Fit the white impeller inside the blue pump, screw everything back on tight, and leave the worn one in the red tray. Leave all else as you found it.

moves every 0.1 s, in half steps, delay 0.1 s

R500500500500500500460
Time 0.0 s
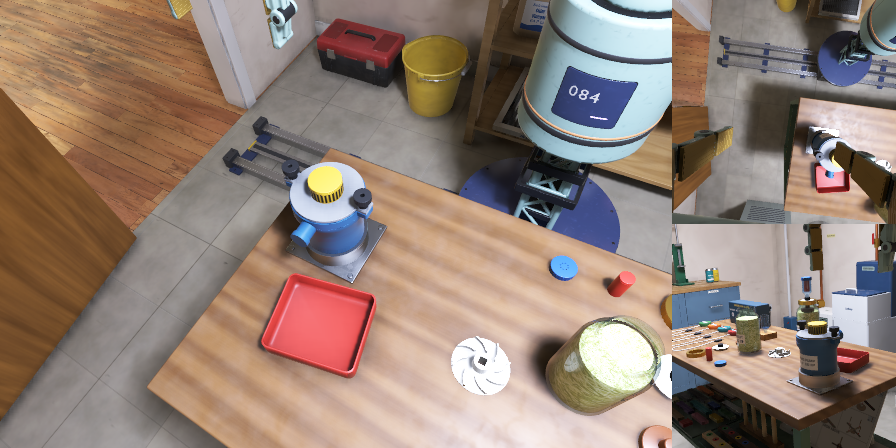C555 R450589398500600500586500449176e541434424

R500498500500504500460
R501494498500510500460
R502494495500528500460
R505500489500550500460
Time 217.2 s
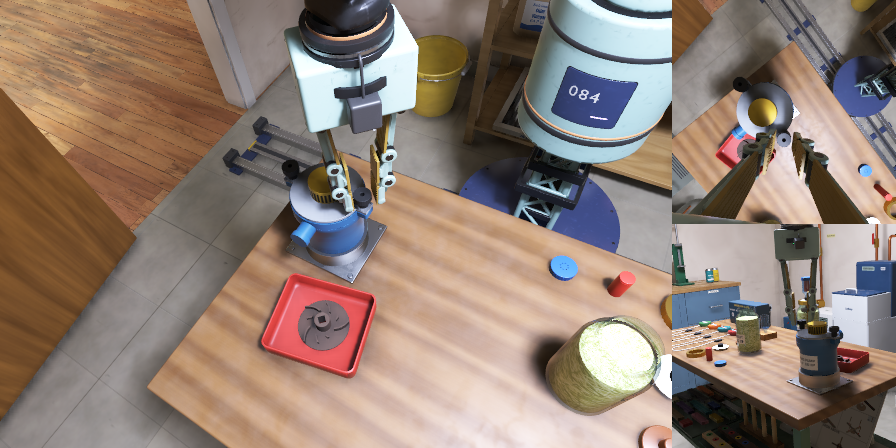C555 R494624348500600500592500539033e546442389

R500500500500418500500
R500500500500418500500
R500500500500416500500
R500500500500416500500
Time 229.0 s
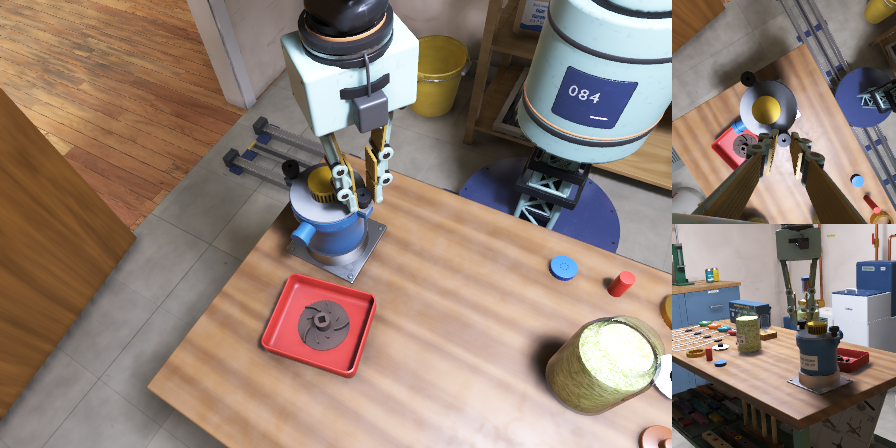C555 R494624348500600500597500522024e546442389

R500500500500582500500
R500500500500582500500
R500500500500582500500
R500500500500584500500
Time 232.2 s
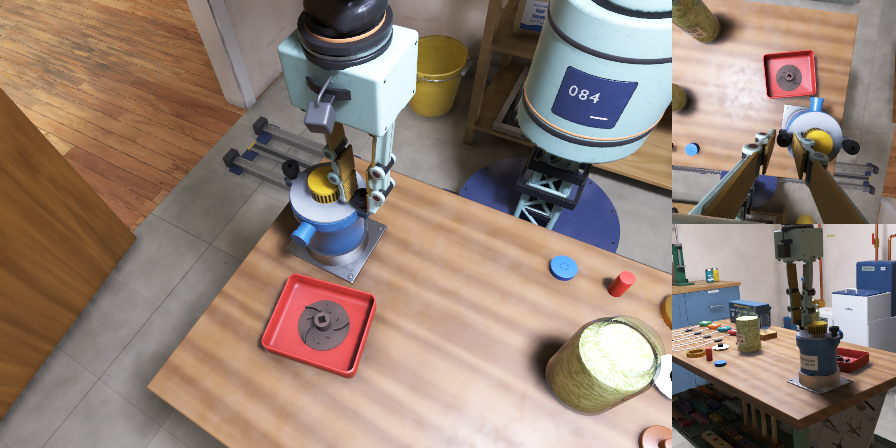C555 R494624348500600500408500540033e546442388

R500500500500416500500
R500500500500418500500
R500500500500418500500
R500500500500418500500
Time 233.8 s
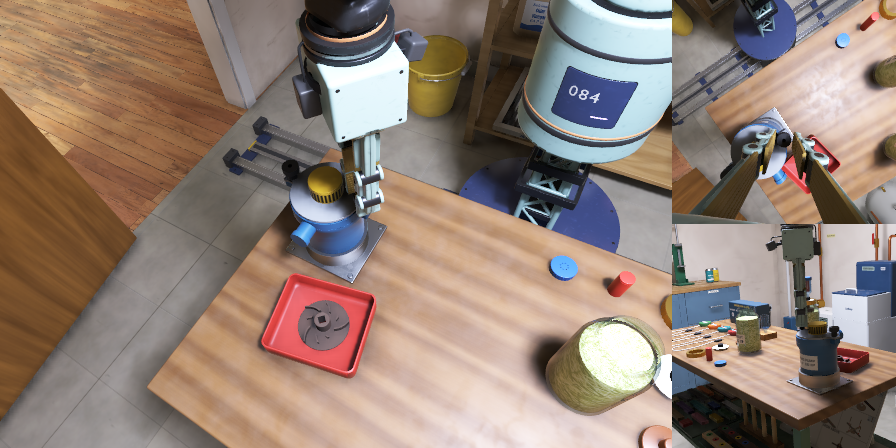C555 R494624348500600500546500411033e546442388

R500500500500440500500
R500500500500474500500
R500500500500494500500
hold
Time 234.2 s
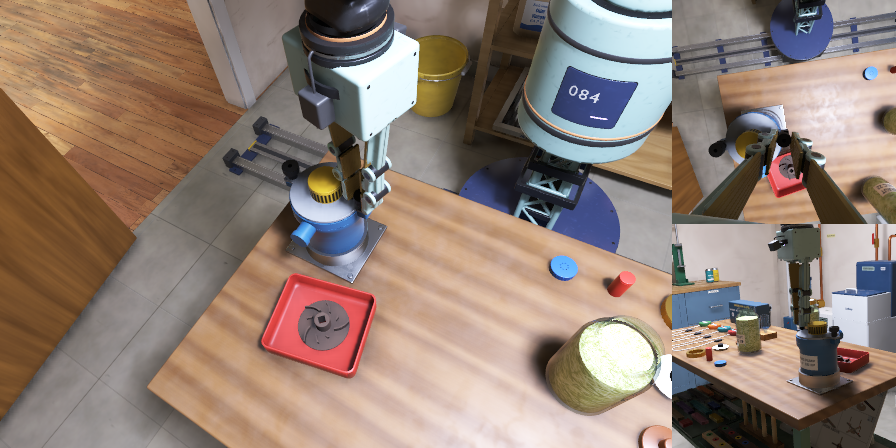C555 R494624348500600500568500427026e546442389

hold
R500500500500536500500
R500500500500570500500
R500500500500582500500
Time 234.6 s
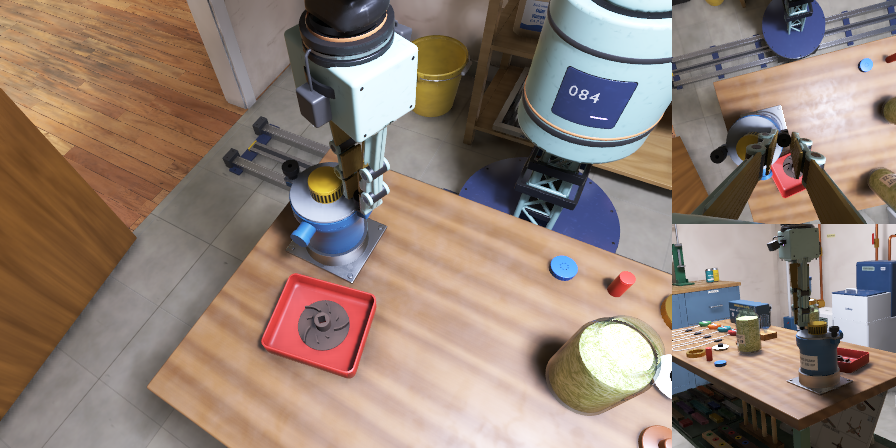C555 R494624348500600500548500412026e546442388

R500500500500582500500
R500500500500582500500
R500500500500584500500
R500500500500584500500
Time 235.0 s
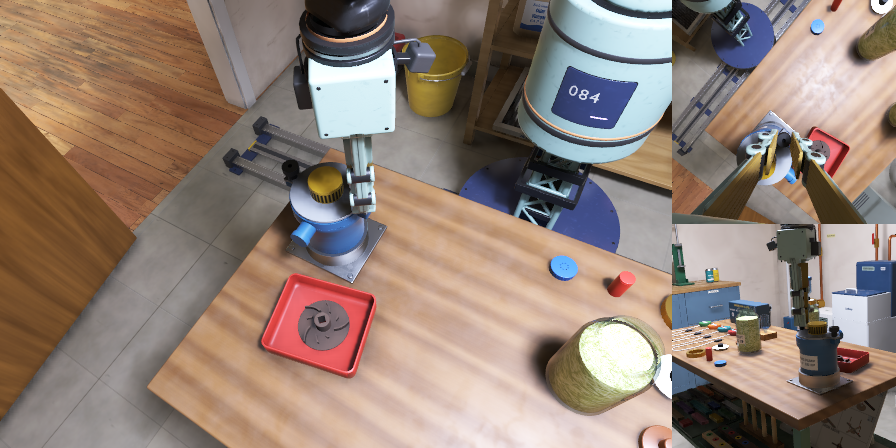C555 R494624348500600500488500401026e546442388

R500500500500584500500
R500500500500584500500
R500500500500582500500
R500500500500582500500
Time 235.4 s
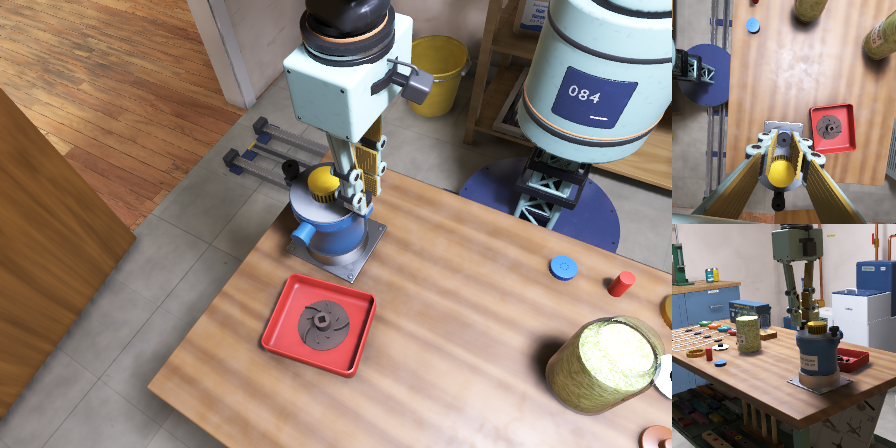C555 R494624348500600500433500426026e546442388

R500500500500584500500
R500500500500584500500
R500500500500584500500
R500500500500490500500
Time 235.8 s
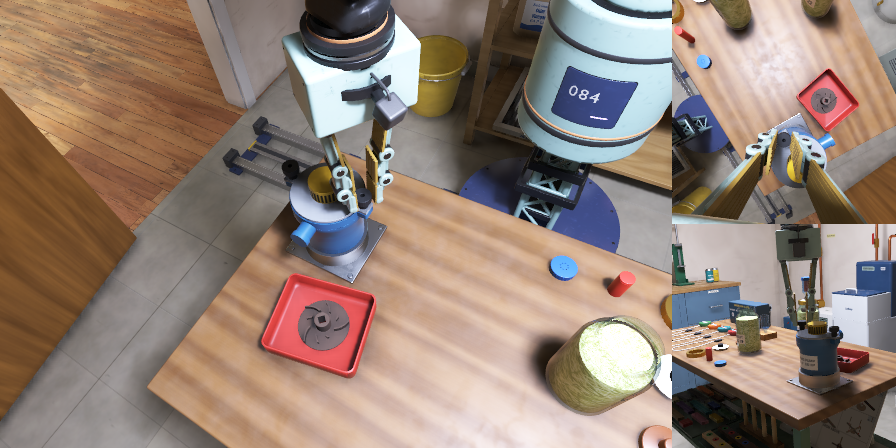C555 R494624348500600500403500477026e546442388

hold
hold
hold
hold
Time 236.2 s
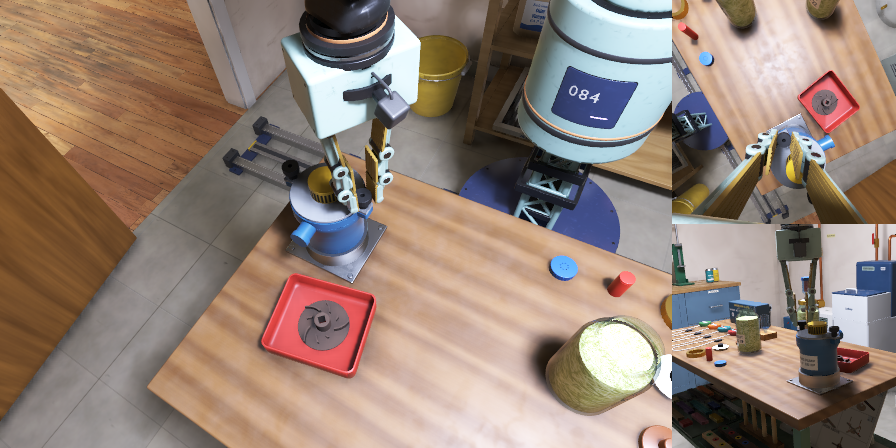C555 R494624348500600500409500459026e546442388

R500500500500532500500
R500500500500566500500
R500500500500584500500
R500500500500584500500
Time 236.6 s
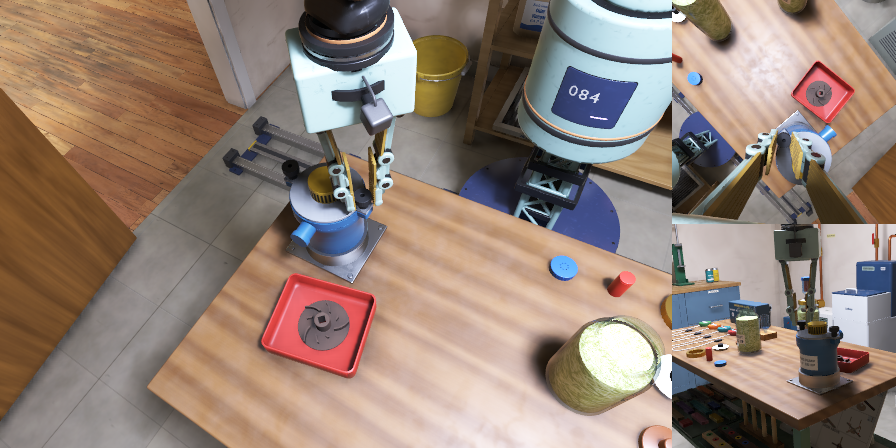C555 R494625348500600501400500497025e546442388

R500500500500580500512
R500500500500556500500
R500500500500526500500
hold
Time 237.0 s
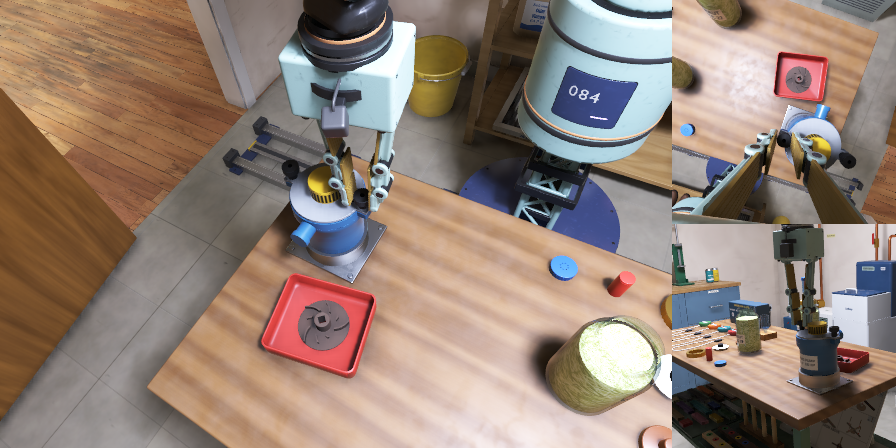C555 R494625348500600501407500537037e546442388

hold
hold
R502480501
R502458501
R500430500
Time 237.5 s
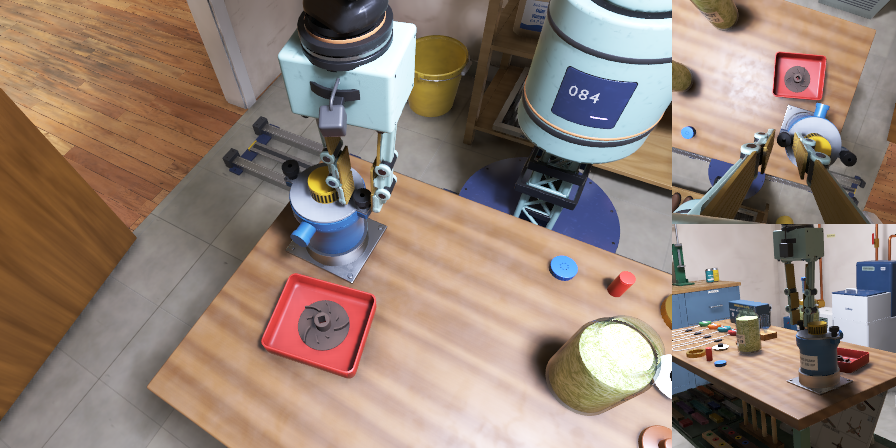C555 R494622348500600500407500537037e548440390

R498416499
R500408500
R500410500500500500523
R500424500
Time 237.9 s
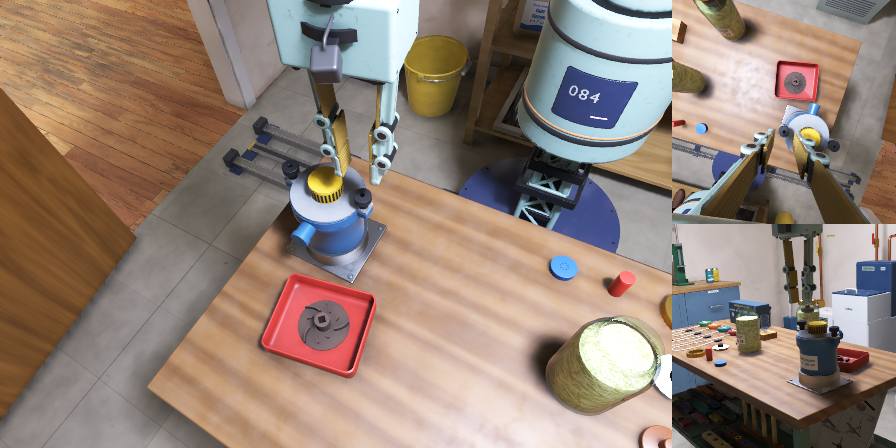C555 R494604348500600500407500537037e558432398

R500440500
R498462499
R500480500
R500492500
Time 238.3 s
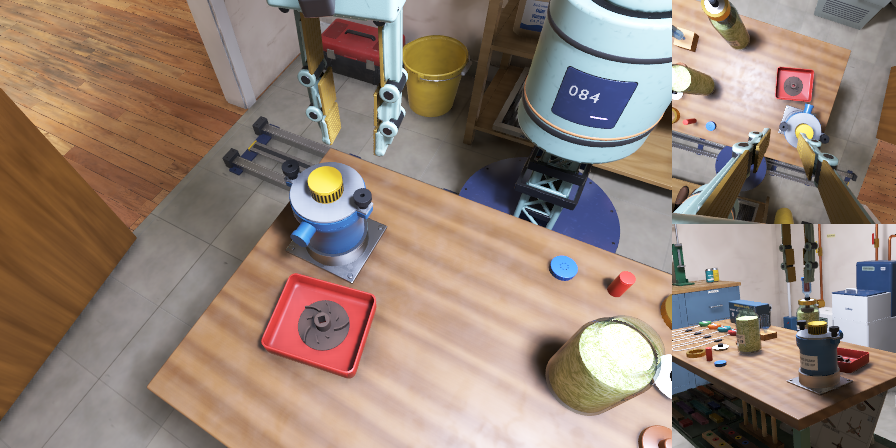C555 R494593348500600500407500537060e563429402

hold
hold
hold
hold
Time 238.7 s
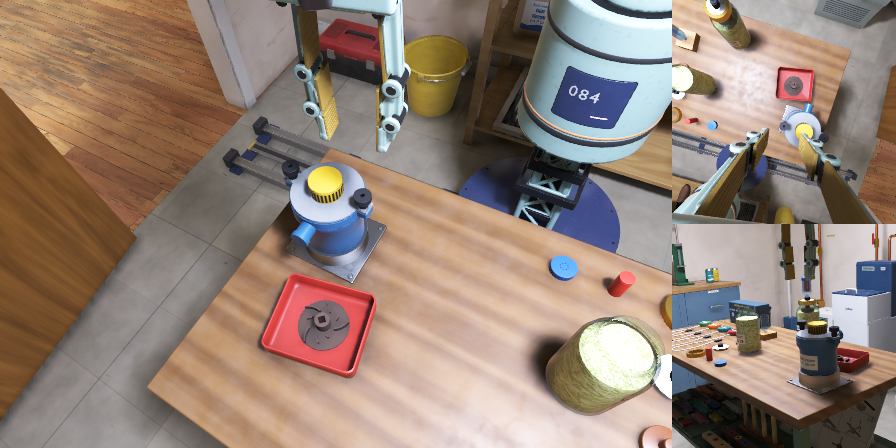C555 R494592348500600500407500537060e563429402

hold
hold
hold
hold
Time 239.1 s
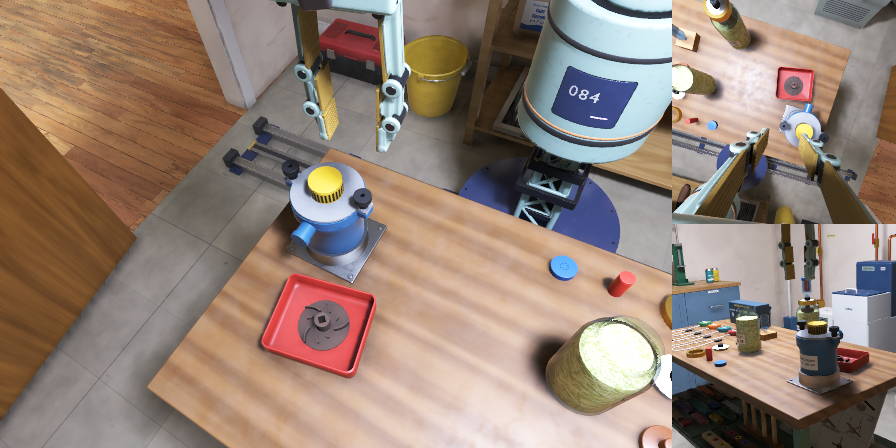C555 R494592348500600500407500537060e563429402

hold
hold
hold
hold
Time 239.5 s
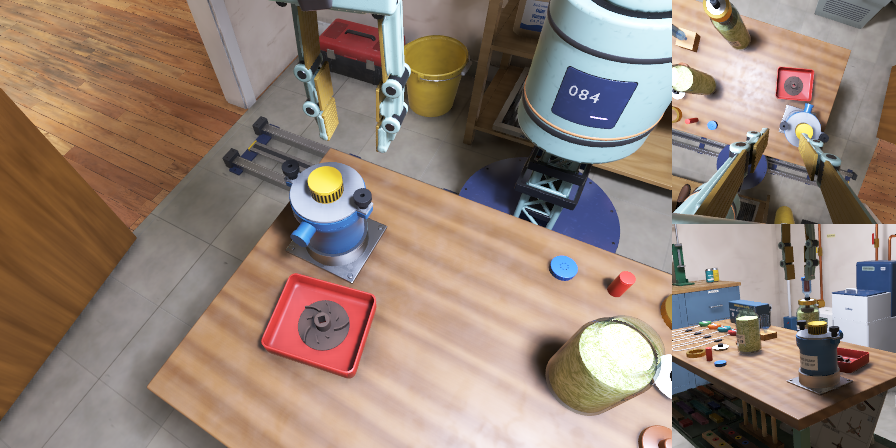C555 R494592348500600500407500537060e563429402

done
